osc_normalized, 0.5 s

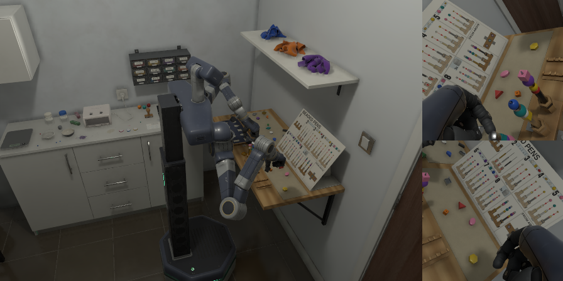R 320 -291 1067, 0 0 -100, 87 49 0, 13, tips 17 27 106, 18 66 108, 6 43 74, -10 40 66, -21 39 59. L 347 31 1016, 0 0 -100, -76 64 0, 1, tips 18 -34 106, 19 -57 108, 7 -44 72, -10 -40 65, -21 -41 59. Base. Camera -297 -1358 2062, 23 79 -57, 96 -28 0

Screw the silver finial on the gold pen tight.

[0.000, 0.000, 0.000, 0.000, 0.000, 0.000, 0.73, 0.000, 0.000, 0.000, 0.000, 0.000, 0.000, 0.000, 0.000, 0.000, 0.000, 0.000, 0.000, 0.000, 0.000, 0.000, 0.000, 0.000, 0.000, 0.000, 0.000, 0.000, 1.00, -0.023, -0.014, -0.003, 0.017, 0.010, -0.007, 0.000, 0.000, 0.000, 0.000, 0.000, 0.000, 0.000, 0.000, 0.000, 0.000, 0.000, 0.000]
